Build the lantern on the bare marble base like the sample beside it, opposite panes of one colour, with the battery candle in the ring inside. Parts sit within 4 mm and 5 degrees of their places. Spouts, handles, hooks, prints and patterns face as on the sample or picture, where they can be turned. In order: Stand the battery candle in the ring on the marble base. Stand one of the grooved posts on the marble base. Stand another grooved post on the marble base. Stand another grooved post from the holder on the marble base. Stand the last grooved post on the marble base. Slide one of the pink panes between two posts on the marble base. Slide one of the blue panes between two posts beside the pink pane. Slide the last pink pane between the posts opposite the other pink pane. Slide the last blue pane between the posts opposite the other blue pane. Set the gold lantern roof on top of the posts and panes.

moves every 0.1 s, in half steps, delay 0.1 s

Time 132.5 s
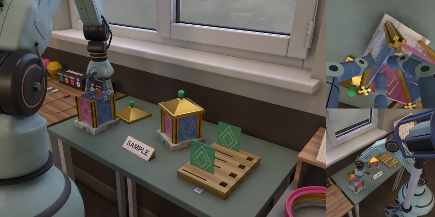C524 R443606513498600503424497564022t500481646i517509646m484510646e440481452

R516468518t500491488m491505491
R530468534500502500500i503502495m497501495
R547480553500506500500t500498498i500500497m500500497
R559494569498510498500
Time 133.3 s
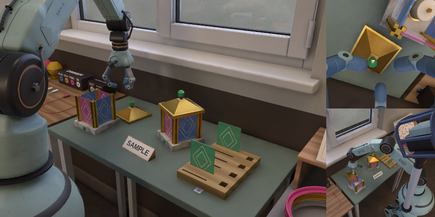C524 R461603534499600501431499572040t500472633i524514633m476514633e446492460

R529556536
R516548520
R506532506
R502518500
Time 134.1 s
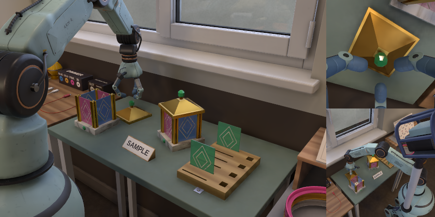C524 R467615541500600500433500574040t500472632i524514633m476514633e450508468

R500510500500502500500
R498520500
R500532500
R500538500502500500500
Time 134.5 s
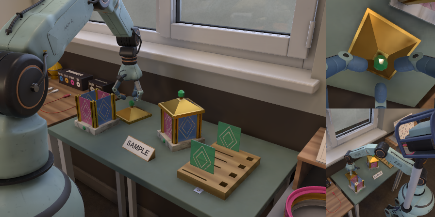C524 R466618541500600500434500575040t500472632i524514633m476514633e450509469

R500534498
R500522500
R500510500
hold
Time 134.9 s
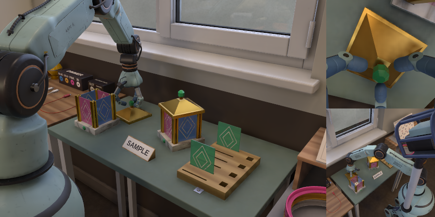C524 R466624540500600501434499575040t500472632i524514633m476514633e450513470

hold
Rt500506500i495497500m505497500
Rt500501500i498499499m502499499
Rt500505498i492496496m508495496
Rt500508500i496498500m504497500
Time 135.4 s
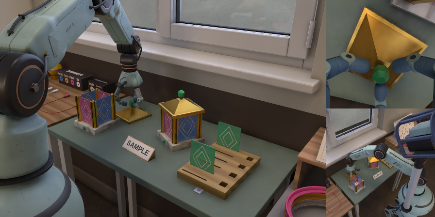C524 R466624540500600501434499575033t500475632i521512632m479512632e450513470

Rm503498501
Rt500502501i498499502m502499502
Rt500497501i497498501m504498501
Rt500499500i499499500m501500500
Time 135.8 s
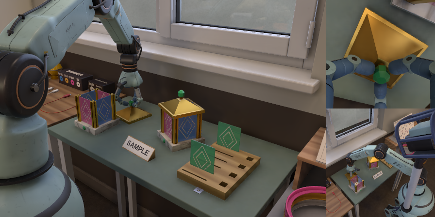C524 R466624540500600501434499575022t500482632i517510632m483509633e450513470

Rt500506497i493496495m508496495
Rt500511494i488493491m513493490
Ri488493491
Rt500504498i493496496m507496496
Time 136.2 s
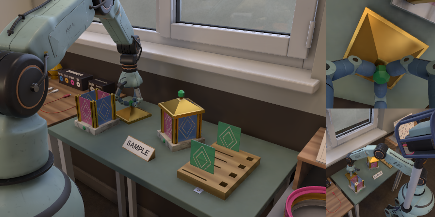C524 R466625540500600501434499575017t500484631i515508631m486508631e450513470

Rm506497496
Rt500503498i494497496
Ri494497496
Ri495497497m505497497
hold
R500498500t500503498m505498497
R500488500
R500472500
R500448498
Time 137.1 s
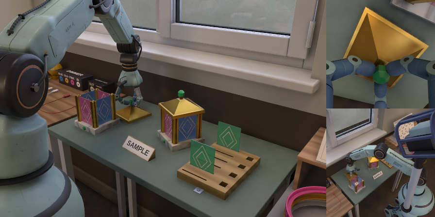C524 R466623541500600501434499575017t500483631i515508631m486508632e450513470

R500426498
R500408500
R498398500
R490404494
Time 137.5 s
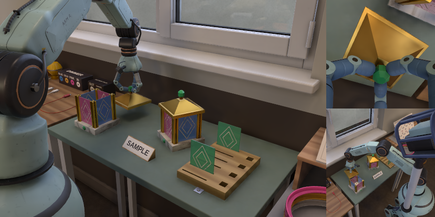C524 R466606540500600501434499575017t500483631i515508631m486508632e449504466

R478414486
R456426471498494500500
R437440459498488500500
R421458449498486500500
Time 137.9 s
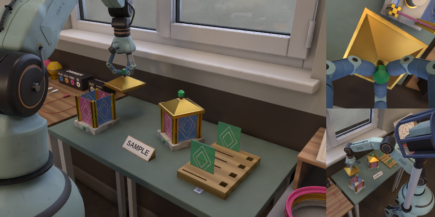C524 R460589536500600501432500573017t500483631i515508631m486508632e446491459

R417476445500486500500
R417494447500486500500
R423508451498488502500
R441520461
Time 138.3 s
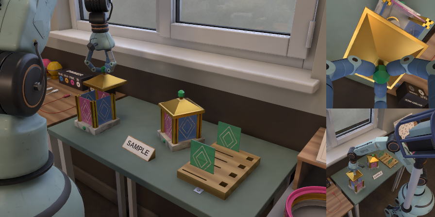C524 R442585525501600501424500566017t500483631i515508631m486508632e438479450

R462526475
R482524488
R494516496500498500500
R500508500
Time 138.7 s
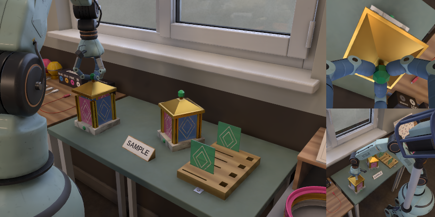C524 R435590520500600500423500564017t500483631i515508631m486508632e435477449

hold
hold
hold
R500504500
R500508500500502500500
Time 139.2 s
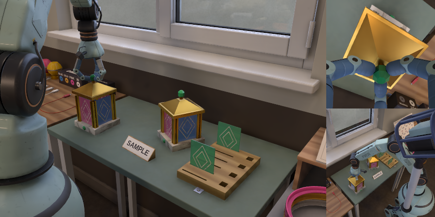C524 R435591520500600501423500564017t500483631i515508631m486508632e435477449

R500510500
R500510500i494498497
R500510500
R500510500
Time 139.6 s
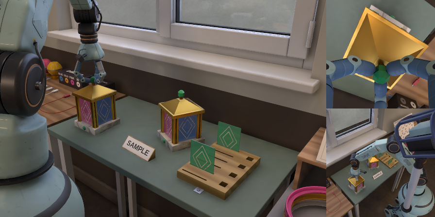C524 R435593520500600501424500564017t500483631i515509631m486508632e435478450

R500510500
R500508500
R500504500
hold
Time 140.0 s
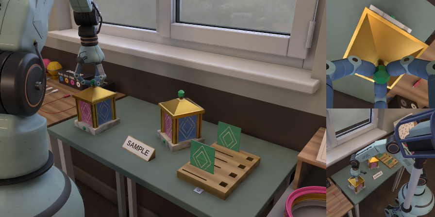C524 R435595520500600501423500564018t500483631i515509631m485508632e435479451

hold
Rt500501499i497499498m503499498
Rt500500501i499500500m501500500
Rt500498500i502501500m498501500
Rt500496500i504502500m496502500
R500502500t500489500i509505500m490506500
Rt500484505i515509505m485509505
Rt500487504i512507505
Rt500493503i507504504
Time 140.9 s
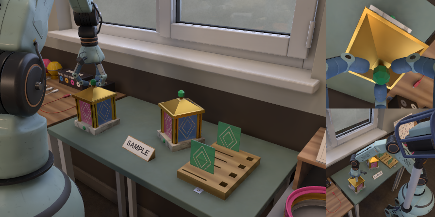C524 R435595520500600501423500564039t500472633i524514633m476514633e435479451

hold
hold
hold
Rm500500501
R500494500
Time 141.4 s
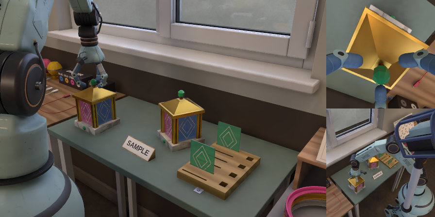C524 R435595520500600501423500564055t500465636i531518637m469518637e435479451

R500482500
R500462500t500499501
R500440500
R500428500
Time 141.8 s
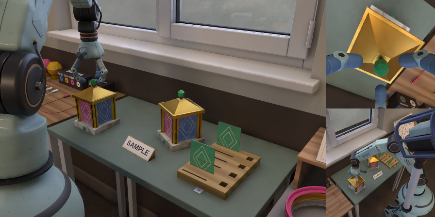C524 R435589520500600501424500564055t500465637i531518637m469518638e435478449

R500424500
R500436500498500500500
R500454500
R500476500
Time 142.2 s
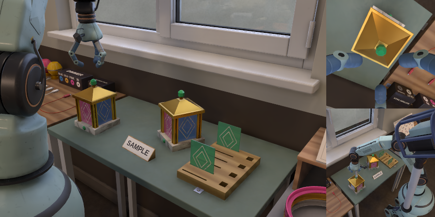C524 R435575520500600500423500564055t500464637i531518637m469518638e434472443

R500490500
R500498500
hold
hold
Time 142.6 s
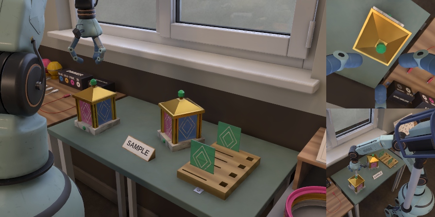C524 R435572520500600500423500564055t500464637i531518637m469518638e434471442

hold
hold
hold
hold
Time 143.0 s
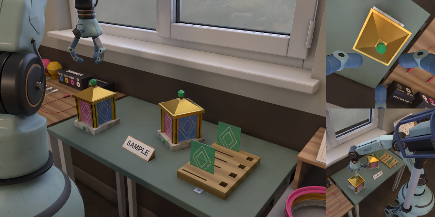C524 R435572520500600500423500564055t500464637i531518637m469518638e434471442

hold
hold
hold
hold
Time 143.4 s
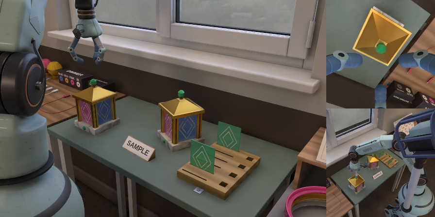C524 R435572520500600500423500564055t500464637i531518637m469518638e434472442

done
